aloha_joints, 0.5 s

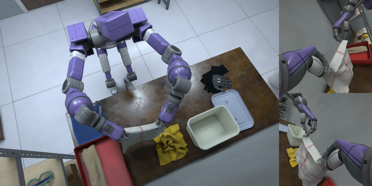R joints 128 22 -43 54 76 -73 -16, 731 -106 302, 26 23 -94, 70 62 35, 0, tips 16 41 122, 23 57 125, 6 56 124, -10 43 56. L joints 132 22 -54 51 87 -69 -19, 731 85 302, 24 -24 -94, -66 66 -34, 0, tips 16 -44 121, 22 -54 123, 5 -55 124, -10 -43 56. Torso joints 265. Base. Camera 867 -68 1200, -33 11 -94, 33 95 0
[2.310, 0.389, -0.943, 0.890, 1.520, -1.196, -0.327, 0.00, 0.016, -0.044, 0.121, 0.022, -0.054, 0.123, 0.005, -0.055, 0.124, -0.010, -0.043, 0.056, 2.232, 0.386, -0.749, 0.946, 1.330, -1.278, -0.284, 0.00, 0.016, 0.041, 0.122, 0.023, 0.057, 0.125, 0.006, 0.056, 0.124, -0.010, 0.043, 0.056, 0.265, 0.000, 0.000, 0.000]

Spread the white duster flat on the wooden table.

[2.259, 0.418, -0.893, 0.861, 1.598, -1.239, -0.500, 0.00, 0.017, -0.048, 0.119, 0.023, -0.052, 0.123, 0.005, -0.052, 0.123, -0.010, -0.042, 0.056, 2.161, 0.420, -0.772, 1.102, 1.258, -1.239, -0.136, 0.00, 0.017, 0.049, 0.119, 0.022, 0.051, 0.123, 0.005, 0.052, 0.122, -0.010, 0.043, 0.056, 0.265, 0.000, 0.000, 0.000]
